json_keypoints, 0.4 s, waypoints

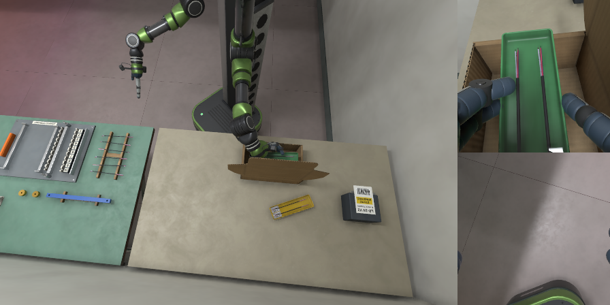R 458 -238 -21, 44 -2 -90, -32 -94 -14, 126, tips 0 -75 146, 12 74 147, -12 74 147. L 194 606 110, -57 55 -61, 77 62 -16, 45, tips 0 32 145, 12 -24 145, -12 -35 147. Base. Camera 547 710 995, -22 -28 -94, -77 64 -1
{"right": {"points": [405.5, -236.1, 86.9, 481.4, -169.8, -11.0, 434.0, -306.5, -31.3], "thumb": [0.0, -74.8, 145.6], "index": [11.5, 73.6, 146.7], "middle": [-11.5, 73.6, 146.7]}, "left": {"points": [261.8, 539.8, 183.4, 218.8, 626.0, 104.8, 168.9, 585.9, 114.9], "thumb": [0.0, 32.4, 145.4], "index": [11.5, -24.2, 145.4], "middle": [-11.5, -34.8, 146.9]}, "base": [0.0, 0.0, 0.000]}

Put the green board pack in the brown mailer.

{"right": {"points": [405.4, -236.0, 86.8, 481.4, -169.7, -11.0, 434.0, -306.4, -31.3]}, "left": {"points": [262.3, 539.8, 176.2, 214.2, 621.6, 98.6, 175.5, 590.8, 106.2], "thumb": [0.0, 26.4, 144.4], "index": [11.5, -25.2, 145.4], "middle": [-11.5, -23.8, 144.9]}, "base": [0.0, 0.2, 0.000]}
